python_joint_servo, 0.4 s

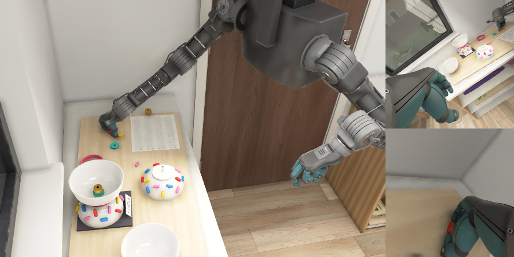R joints 21 29 -28 75 -3 -90 101, 535 -420 7, 0 -2 -100, 13 -99 2, 21, tips 16 22 106, 17 71 107, 6 44 75, -10 40 66. L joints -36 39 56 139 79 -87 -18, 310 425 312, 0 0 -100, -91 42 0, 40, tips 15 -19 125, 23 -74 125, 6 -74 125, -10 -40 66. Torso joints 457. Base. Camera 1119 884 1183, -49 -60 -63, -80 60 4
right.servo_j([0.364, 0.506, -0.495, 1.302, -0.046, -1.564, 1.764])
right.gripper.move(0.021)
right.move_thumb(0.016, 0.022, 0.106)
right.move_index(0.017, 0.071, 0.107)
right.move_middle(0.006, 0.044, 0.075)
right.move_ring(-0.010, 0.040, 0.066)
left.servo_j([-0.623, 0.683, 0.975, 2.421, 1.375, -1.526, -0.310])
left.gripper.move(0.040)
left.move_thumb(0.015, -0.019, 0.125)
left.move_index(0.023, -0.074, 0.125)
left.move_middle(0.006, -0.074, 0.125)
left.move_ring(-0.010, -0.040, 0.066)
torso.move(0.457)
base.move(0.000, 0.000, 0.000)

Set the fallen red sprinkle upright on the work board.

right.servo_j([0.360, 0.506, -0.495, 1.303, -0.047, -1.562, 1.766])
right.gripper.move(0.014)
right.move_thumb(0.017, 0.027, 0.106)
right.move_index(0.017, 0.068, 0.108)
left.servo_j([-0.624, 0.683, 0.976, 2.421, 1.376, -1.527, -0.311])
left.move_thumb(0.015, -0.019, 0.124)
left.move_middle(0.006, -0.075, 0.125)
